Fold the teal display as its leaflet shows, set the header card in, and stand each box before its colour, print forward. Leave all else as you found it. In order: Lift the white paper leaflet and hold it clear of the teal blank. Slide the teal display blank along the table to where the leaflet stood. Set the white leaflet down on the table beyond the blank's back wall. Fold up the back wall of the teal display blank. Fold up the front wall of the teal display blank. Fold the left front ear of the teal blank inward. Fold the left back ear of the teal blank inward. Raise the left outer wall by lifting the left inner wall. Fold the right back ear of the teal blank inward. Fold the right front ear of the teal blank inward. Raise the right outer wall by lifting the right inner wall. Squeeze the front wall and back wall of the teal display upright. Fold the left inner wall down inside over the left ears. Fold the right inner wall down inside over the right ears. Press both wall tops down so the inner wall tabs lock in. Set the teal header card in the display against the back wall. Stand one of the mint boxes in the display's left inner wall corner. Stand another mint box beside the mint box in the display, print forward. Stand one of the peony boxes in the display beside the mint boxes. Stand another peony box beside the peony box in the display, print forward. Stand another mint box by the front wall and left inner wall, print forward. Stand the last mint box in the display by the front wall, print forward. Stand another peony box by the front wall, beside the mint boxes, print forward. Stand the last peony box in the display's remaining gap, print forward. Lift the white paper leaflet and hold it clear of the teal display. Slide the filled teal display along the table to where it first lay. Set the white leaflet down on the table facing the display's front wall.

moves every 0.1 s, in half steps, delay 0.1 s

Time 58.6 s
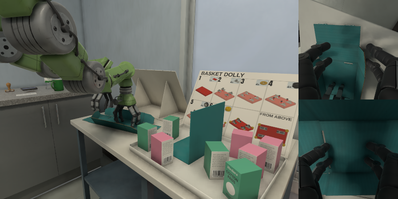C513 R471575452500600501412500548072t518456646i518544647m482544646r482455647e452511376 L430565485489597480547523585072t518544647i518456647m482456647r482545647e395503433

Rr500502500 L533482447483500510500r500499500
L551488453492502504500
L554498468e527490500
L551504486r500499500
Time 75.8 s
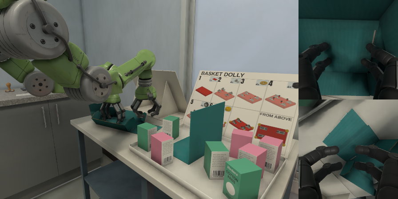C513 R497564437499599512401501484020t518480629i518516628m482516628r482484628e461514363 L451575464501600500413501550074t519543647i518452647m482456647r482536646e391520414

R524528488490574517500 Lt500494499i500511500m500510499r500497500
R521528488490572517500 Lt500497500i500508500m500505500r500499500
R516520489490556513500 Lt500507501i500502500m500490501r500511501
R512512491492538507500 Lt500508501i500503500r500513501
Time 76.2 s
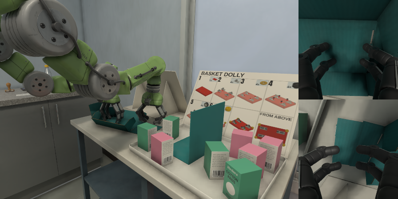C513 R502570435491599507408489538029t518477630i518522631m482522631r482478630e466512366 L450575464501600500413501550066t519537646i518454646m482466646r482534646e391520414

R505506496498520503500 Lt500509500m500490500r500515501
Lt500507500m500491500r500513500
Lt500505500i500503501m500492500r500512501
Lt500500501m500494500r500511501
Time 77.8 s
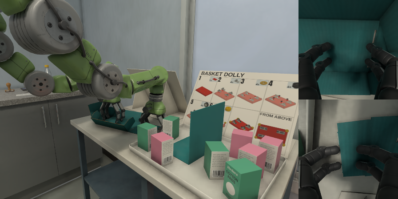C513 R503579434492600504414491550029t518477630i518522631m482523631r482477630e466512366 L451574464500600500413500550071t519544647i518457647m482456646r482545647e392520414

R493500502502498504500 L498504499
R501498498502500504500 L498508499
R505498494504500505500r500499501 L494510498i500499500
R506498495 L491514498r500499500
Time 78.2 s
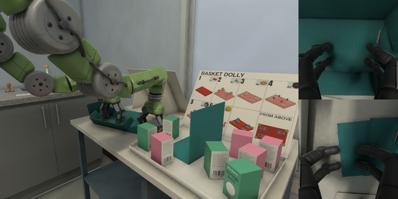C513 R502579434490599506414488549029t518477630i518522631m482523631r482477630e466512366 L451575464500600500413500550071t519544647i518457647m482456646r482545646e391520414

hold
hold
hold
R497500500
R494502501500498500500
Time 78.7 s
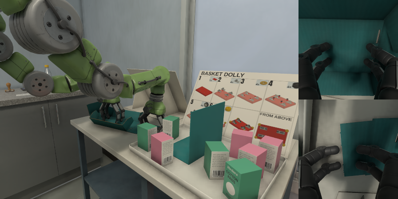C513 R503579434489599506414487549029t518477630i518522631m482523631r482477631e467512366 L450575464501600500413501550072t519544647i518455646m482455646r482543646e391520414

R492502504r500500499 Lm500501500
R489502504 Lr500501501
R488500506
R488500506 Li500501501
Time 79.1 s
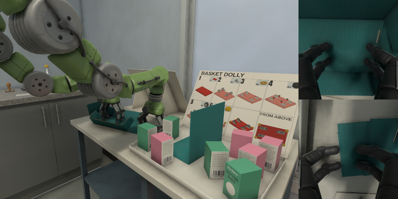C513 R501579435489599506413487548030t518477630i518522631m482523631r482476630e466512366 L450575464501600500413500550072t519544647i518455646m482455646r482544646e391520414

R489496504r500502500 Lm500501501
R492490504r500503500
R492482504t500503500r500504500
R489476504t500504499r500505499 Lr500500501
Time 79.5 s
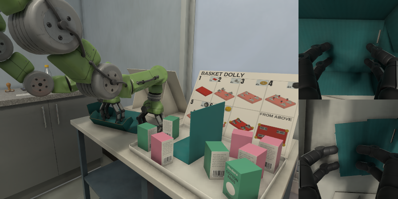C513 R501577435489599506413487548032t518474632i518522631m482523631r482474631e466512366 L450575464501600500413501550071t519544647i518457647m482457647r482545646e391520414

R487476508498500499500t500505499r500506499
R484478508496500495500t500505498r500507498
R480478510494500491500t500506498 Lm500499500r500499501
R480478510494500491500r500507498 Li500498500r500498501
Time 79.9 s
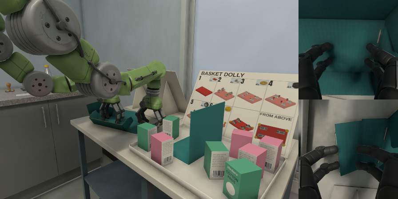C513 R499572436492600505413491549031t518475632i518522631m482523631r482475631e464512367 L450575464501600501413501550070t519544647i518458647m482458647r482545647e391520414

R496488502498500499500t500505498 Lm500498500
R516504489504500508500t500504498
R528522483504500511500 Li500498501r500498501
R526534485504500508500t500499500r500500499 Lm500499500
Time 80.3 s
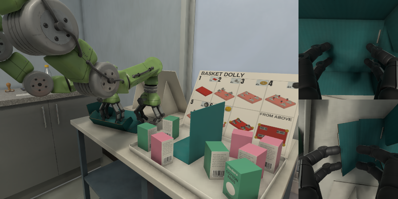C513 R500571435492600505413490549026t518480629i518522631m482523631r482480630e466512367 L450575464501600501413500550072t519544647i518456646m482456647r482544647e391520414

R513536492504500505500t500497501r500497501
R497530500t500497501r500496501
R483516510t500498501
R472498514 Li500498501
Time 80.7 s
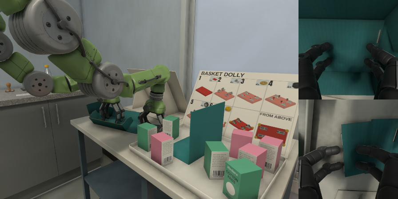C513 R502578434488599507414486548029t518478630i518522631m482523631r482478630e466512366 L450575464501600501413500550071t519544647i518457647m482456647r482545647e391520414

R472474514502500504500
R471454516504500508500 Li500497501
R467442518506500512500t500504499r500505499 Lr500496500
R460438520508498516500t500505499 Li500494500r500495500
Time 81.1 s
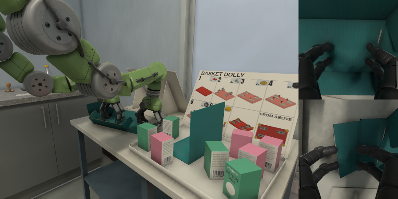C513 R497571437485598509414483548033t518474631i518522631m482523631r482474631e465512367 L450575464500600501413500550069t519544647i518459647m482456647r482547647e391520414

R455438523508498516500t500504499r500504499 Li500493500r500494500
R450444527508500516500r500503499 Lm500501500
R447456530510500517500
R445468529510500517500r500501500 Li500494501r500495501
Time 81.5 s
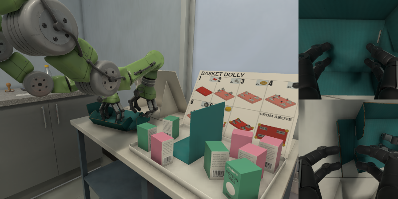C513 R486558443474595515417470546028t518478630i518522631m482523631r482478630e464510368 L450575464501600501413500550071t519544647i518457646m482454647r482545646e391520414

R448480529508500516500r500499501
R451490525506500515500 Lm500503500r500494501
R458502523504500511500 Lr500494500
R466512519t500499500r500499500 Li500493501
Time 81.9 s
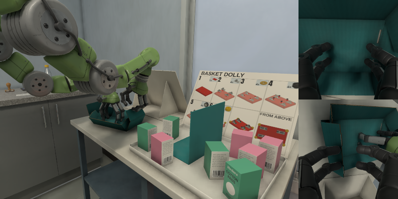C513 R475555449464591520421458544028t518479630i518522631m482523631r482478631e462510370 L450575464501600501413500550071t519544647i518457646m482456647r482545647e391520414

R475520514501500498500
R484528508498500493500
R492532504493500490500r500498501 Lr500494501
R496530502492500487500t500499501r500498501
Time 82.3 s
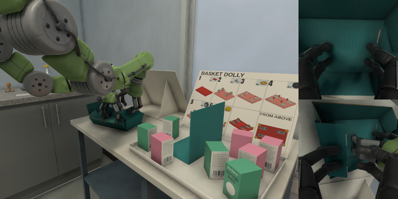C513 R470559452466592519419461545029t518478630i518522631m482523631r482478630e460511371 L450575464501600500413500550071t519544647i518457646m482457646r482545646e391520414

R498520499
R500508497500500497500r500497501 Lm500499500
hold
Li500493501
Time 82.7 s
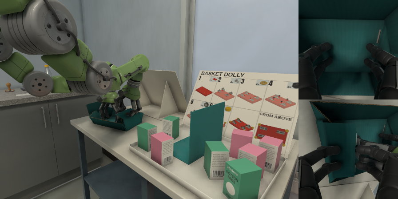C513 R470563452471594516418467546028t518478630i518522631m482523631r482477630e459511371 L450575464501600500413500550071t519544647i518456647m482457647r482544647e391520414

R502500497t500498501r500498502 Lr500494500
R509486494500500503500
R517468490502500504500 Lr500493500
R528456483500500500500
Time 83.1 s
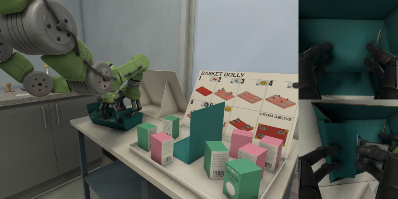C513 R471560452470594517418466546030t518477631i518522631m482523631r482476631e460511371 L450575464501600500413500550071t519544647i518456647m482456646r482544646e391520414

R537452478496500495500
R545452477494500488500t500501500r500501499 Li500492500
R545458477490496483500 L499510494
R528470483493482480500r500502499 L499488494
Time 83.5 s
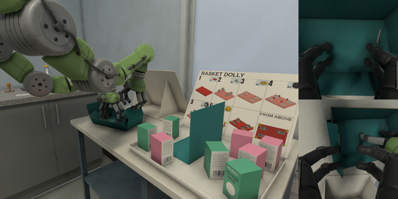C513 R479550447476596514416472546030t518477631i518522631m482523631r482476631e462508371 L450575464501600500413500550072t519544647i518456647m482456646r482544646e391520414

R506480495497464480500 L498458496r500495501
R490488503502452484500 L496422499i500503500r500502500
R481494506502446487500 L492404501i500506500r500505500
R477496508504442488500 L484404505i500506500r500505500
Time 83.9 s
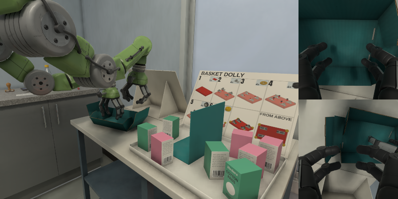C513 R481547446485599508403484520029t518477631i518522631m482523631r482477631e460505373 L449563464500600500413500550077t519544647i518451647m482456646r482539647e392516415

R478496509504440488500 L476412512498500499500
R480496510503442490500 L459442521495500496500i500502500r500502500
R480498510502442491500 L439468534495500494500
R479496512502442491500 L417488547494500491500
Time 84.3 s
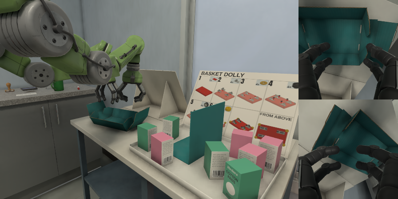C513 R476547449491599505403492475029t518477631i518522631m482523631r482477631e457503376 L442548468503600498413504550072t519544647i518455647m482456646r482543647e389510416

R478496509500442490500 L402498554493500490500
R478496509500442490500 L394504558491498488500
R480498507499442492500 L395504556492498487500
R481496508499444494500 L413502545496500489500
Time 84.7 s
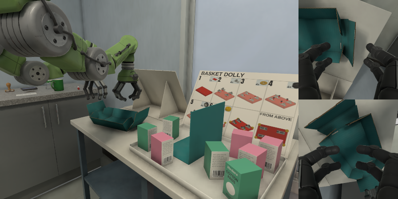C513 R472546451496600502423498436029t518477631i518522631m482523631r482477631e454500378 L421547480513599492414515548072t519544647i518456647m482456646r482544647e381510419

R484498505499450494500 L435502533498500493500
R488498503499464494500 L459500521
R492498501500476497500 L477498510498500499500
R496498499498488499500 L490498503
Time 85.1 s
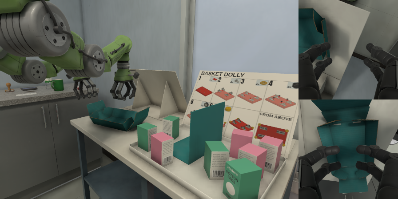C513 R469546453500600500449500414029t518477631i518522631m482523631r482477631e452499379 L408548487518598490415521548072t519544647i518456647m482456646r482544647e378508422

R500498497 L497498500
hold
hold
hold
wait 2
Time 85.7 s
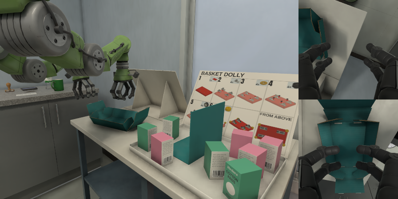C513 R469546453501600499451500413029t518477631i518522631m482523631r482477631e452498380 L407548488518598489415521548072t519544647i518456647m482456646r482544647e378508423

R499498494
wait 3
Lt500502500i500499500m500498500r500502500
Lt500509502i500491502m500491502r500509502
Lt500518502i500481502m500481502r500519502
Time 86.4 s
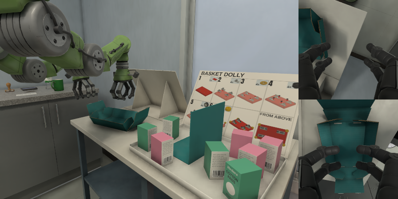C513 R468546453501600499451500413029t518477631i518522631m482523631r482477631e451498379 L407548488518598489415521548078t519547647i518453647m482453647r482547647e378508423

Lt500522501i500475500m500475500r500525500
Lt500517499i500480498m500480498r500520498
Lt500512498
Lt500507498
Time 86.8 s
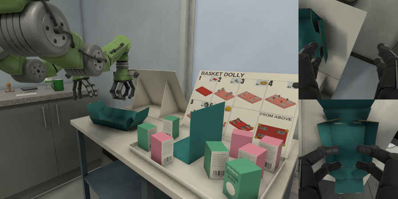C513 R468546453501600499451500413029t518477631i518522631m482523631r482477631e451498379 L407548488518598489415521548126t519571648i518428647m482428647r482572647e378508423

hold
Lt500501500
Rt500496502i500504502m500504502r500497502
Rt500478509i500522510m500522510r500479510 Lt500499500
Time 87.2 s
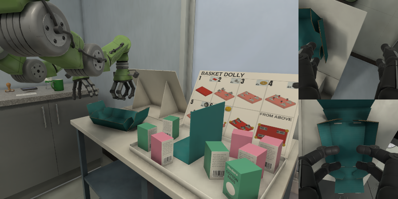C513 R468546453501600499451500413031t518476631i518523631m482523631r482477631e451498379 L407548488518598489415521548126t519575647i518427647m482427647r482573647e378508423

Rt500450509i500551511m500551511r500449511
Rt500435496i500568498m500568498r500432498
Rt500447486i500556487m500556487r500443487
Ri500531485m500531485r500469485
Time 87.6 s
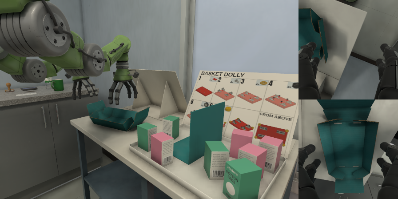C513 R468546453501600499451500413126t518409634i518591637m482591637r482409637e451498379 L407548488518598489415521548126t519574647i518427647m482427647r482573647e378508423

hold
Rt500497498
hold
R500508497 L498500496t500494500i500505500m500506500r500495500
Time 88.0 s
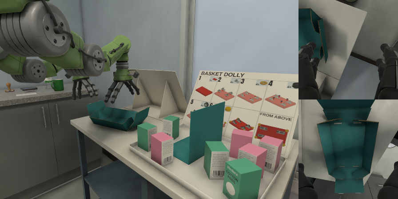C513 R468546453501600499451500413126t518399627i518601629m482602629r482399629e451498379 L407548488518598489415521548126t519574647i518427647m482427647r482573647e378508423

R500530497503500500500 L496502499t500489500i500511500m500511500r500489500
R500546497 L494502501500500497500t500489500i500511500m500512500r500489500
R498550496 L493504500t500491500i500510500m500511500r500490500e497496500
R497548498502500501500 L493506500t500494500i500511500m500511500r500490500e497494500
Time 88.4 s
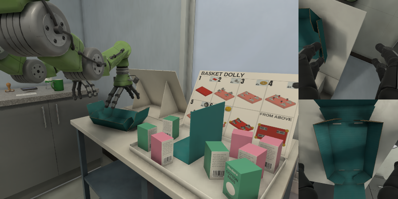C513 R468555453501600500451500413126t518399627i518601629m482602629r482399629e451502378 L406549488520597489415522548106t519561647i518439647m482440647r482561647e378508422

R498542496 L494504498500500497500t500495500i500511500m500511500r500490500
R500540497503500500500 L497512498t500495500i500510500m500511500r500490500
R500540497 L497528498498500496500t500493500i500511500m500511500r500489500
R500538497 L500538497t500492500i500511500m500511500r500489500
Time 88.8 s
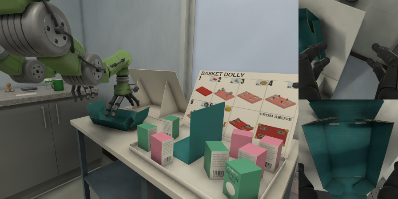C513 R468564453501600501451501413126t518399627i518601629m482602629r482399629e451506377 L405553488522597488416525548085t519553647i518452647m482454647r482548647e377510422

R500532497 L500540497498500496500t500492500i500511500m500512500r500489500
R500520497 L500530497t500491500i500511500m500512500r500489500
L500514497t500491500i500512500m500510500r500488500
Lt500492500i500505500m500505500r500495500
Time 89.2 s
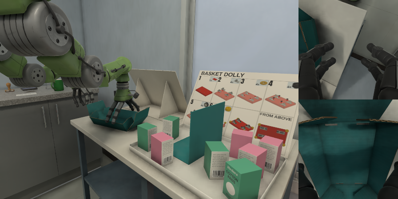C513 R468569453500600501451501413126t518399627i518601629m482602629r482399629e451507377 L405559489523596487416527548060t519542647i518466647m482468647r482534647e377513422

Lt500490500i500505500m500503500r500495500
Lt500498499i500505499m500505499r500495499
Lt500489498i500520495m500519495r500479495
Rt500503502i500497502m500497502r500503502 L502498497t500495500i500501500m500501500r500499500
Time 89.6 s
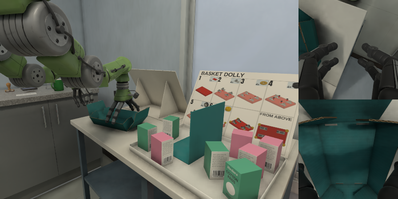C513 R468569453500600501451501413126t518399627i518601629m482602629r482399629e451507376 L406559488523596487416527548042t519534646i518476646m482476646r482525646e377513422

Rt500509507i500490506m500490506r500510506 L508498493t500496500m500495501
Rt500512510i500487509m500487509r500513509 L516498489t500500501i500491502
Rt500512510i500501500m500499501r500499500 L525500484
R501498498t500500499i500497502m500497502r500502501 L529500482
